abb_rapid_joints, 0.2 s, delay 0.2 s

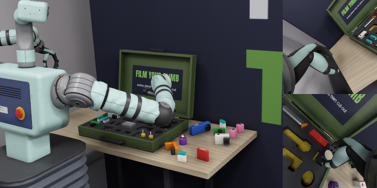R joints 49 48 -36 90 74 -86 66, 578 -232 91, -11 11 -99, 99 1 -11, 35, tips 12 15 104, 17 62 105, 3 63 105. L joints 76 104 -52 131 108 -81 76, 415 312 311, 0 0 -100, -100 0 0, 44, tips 13 -11 105, 18 -68 106, 3 -68 106. Torso joints 282. Base. Camera -1005 -1298 780, 76 58 -29, 59 -81 -6
T_ROB_R: MoveAbsJ [49.3,48.3,-36.3,89.9,74.0,-85.8,65.7], vmax, fine, tool0;
T_ROB_R: g_MoveTo 34.6;
T_ROB_R: Set_thumb [12.3,15.3,104.3];
T_ROB_R: Set_index [17.3,62.3,105.2];
T_ROB_R: Set_middle [3.1,62.7,105.3];
T_ROB_L: MoveAbsJ [76.4,104.2,-52.3,130.6,108.5,-81.2,76.1], vmax, fine, tool0;
T_ROB_L: g_MoveTo 44.2;
T_ROB_L: Set_thumb [12.9,-10.9,104.8];
T_ROB_L: Set_index [18.2,-67.6,105.7];
T_ROB_L: Set_middle [3.5,-67.9,105.6];
Set_torso [281.8];
Set_base [0.0,0.0,0.0];

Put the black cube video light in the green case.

T_ROB_R: MoveAbsJ [48.8,47.6,-36.4,88.8,73.0,-84.3,64.7], vmax, fine, tool0;
T_ROB_R: g_MoveTo 19.8;
T_ROB_R: Set_thumb [14.0,35.8,99.3];
T_ROB_R: Set_index [16.9,49.4,102.3];
T_ROB_R: Set_middle [3.4,54.5,103.1];
T_ROB_L: g_MoveTo 44.4;
T_ROB_L: Set_thumb [13.0,-11.0,104.8];
T_ROB_L: Set_index [18.2,-67.3,105.7];
T_ROB_L: Set_middle [3.5,-67.5,105.6];
Set_base [-0.1,-0.1,0.0];
